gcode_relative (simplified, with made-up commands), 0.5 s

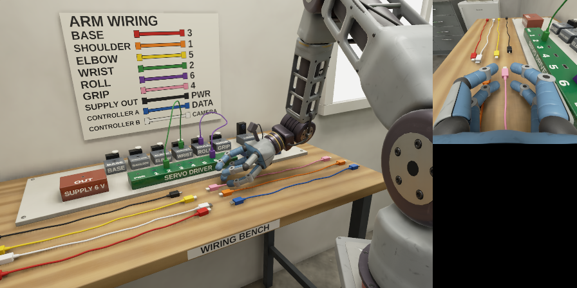R 641 -345 36, 72 58 -38, 63 -78 0, 20, tips 18 -18 146, 18 17 146, -18 18 146, -18 -18 146. Camera 481 345 376, 24 -91 -34, -97 -24 -4

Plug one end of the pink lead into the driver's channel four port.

G91 G1 X20.2 Y16.9 Z-5.1 A0.0 B0.0 C0.0 S21.1
